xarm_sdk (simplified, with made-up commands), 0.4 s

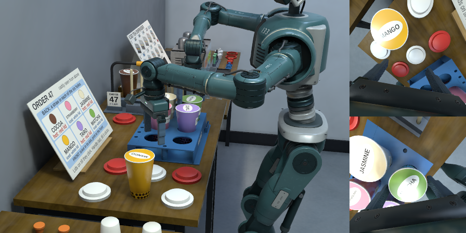R 382 9 134, 2 0 -100, -71 -71 -1, 99. L 435 419 165, -1 1 -100, 58 -82 -1, 99. Base. Camera 136 1721 769, 16 -91 -38, -98 -18 1
right.set_servo_cartesian([381.8, 9.4, 134.0, -179.3, -0.9, -44.9])
right.set_gripper_position(763)
left.set_servo_cartesian([435.4, 419.0, 165.2, -179.2, 0.3, 35.2])
left.set_gripper_position(765)
base.move(0.0, 0.0, 0.0)

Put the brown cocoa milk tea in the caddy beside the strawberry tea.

right.set_servo_cartesian([400.4, -25.5, 200.5, -179.3, -0.9, -44.0])
left.set_servo_cartesian([435.4, 419.0, 165.4, -179.2, 0.3, 35.2])
base.move(-0.1, 0.0, 0.0)
